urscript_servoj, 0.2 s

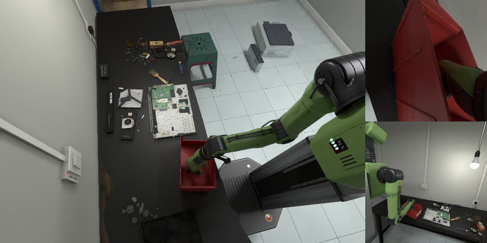R joints -8 0 100 -64 -35, 408 -173 10, -6 -34 -94, 86 46 -22, 19, tips 17 23 107, 18 69 108, 6 44 67, -10 42 59. Torso joints 787. Camera 556 53 932, -14 -44 -89, -97 22 4
servoj([-0.1365, -0.0083, 1.7473, -1.1244, -0.6165])
rq_move(206)
set_thumb([0.017, 0.023, 0.107])
set_index([0.018, 0.069, 0.108])
set_middle([0.006, 0.044, 0.067])
set_ring([-0.010, 0.042, 0.059])
set_torso([0.787])

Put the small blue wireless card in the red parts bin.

servoj([-0.1364, -0.0072, 1.7473, -1.1245, -0.6158])
rq_move(173)
set_thumb([0.015, 0.016, 0.108])
set_index([0.016, 0.078, 0.108])
set_middle([0.006, 0.044, 0.072])
set_ring([-0.010, 0.041, 0.065])
